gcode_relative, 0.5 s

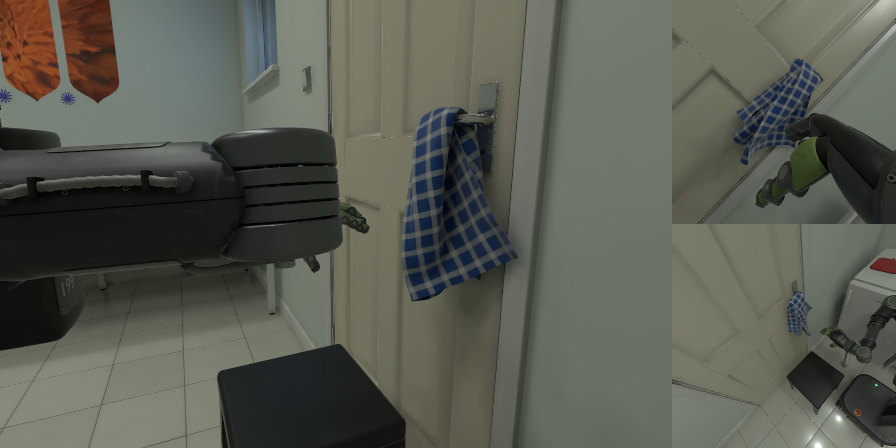R 476 60 819, 61 -10 -78, 77 -12 62, 83, tips 16 -2 114, 25 100 109, 7 102 114, -11 99 111, -29 96 92. Camera 244 -491 974, 38 90 -20, 92 -39 -1

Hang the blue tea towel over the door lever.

G91 G1 X-2.3 Y0.1 Z-0.2
